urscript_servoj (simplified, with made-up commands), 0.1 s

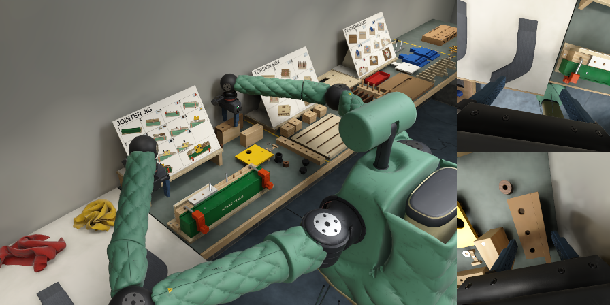R joints 86 34 -85 66 86 -90 -58, 992 -286 88, 1 0 -100, 100 -1 1, 69. L joints 103 78 -85 121 101 -103 45, 599 450 273, 0 0 -100, 0 -100 0, 110. Torso joints 627. Base. Camera -410 1044 1264, 60 -56 -58, -70 -72 -3
right: servoj([1.5053, 0.6021, -1.4902, 1.1569, 1.4958, -1.5759, -1.0117])
right: rq_move(95)
left: servoj([1.7994, 1.3538, -1.4872, 2.1095, 1.7672, -1.8030, 0.7817])
left: rq_move(0)
set_torso([0.627])
set_base([0.000, 0.000, 0.0000])

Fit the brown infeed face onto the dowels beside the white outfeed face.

right: servoj([1.5032, 0.6026, -1.4860, 1.1545, 1.5002, -1.5746, -1.0149])
right: rq_move(171)
set_base([0.000, 0.000, -0.0001])
